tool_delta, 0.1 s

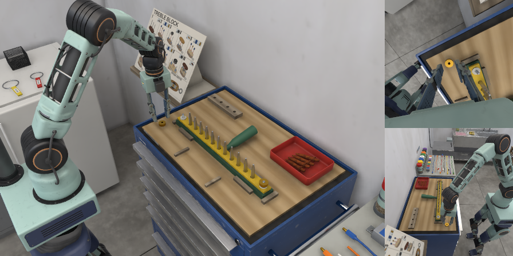R -168 838 1136, 0 100 0, 91 0 41, 38. Base. Camera 905, -4 63 78, 100 6 0

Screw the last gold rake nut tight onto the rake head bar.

R500500506500500495500 B500500500
